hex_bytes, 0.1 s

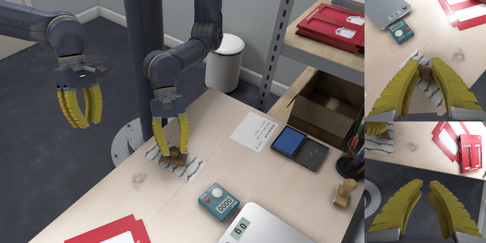R -252 575 551, 14 85 -51, -58 -34 -74, 15. L -21 663 529, 15 70 -69, -98 0 -21, 28. Camera 1434, 0 71 70, 100 0 0

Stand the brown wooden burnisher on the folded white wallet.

800800800800800800DF78008008007FE80D7FD87A
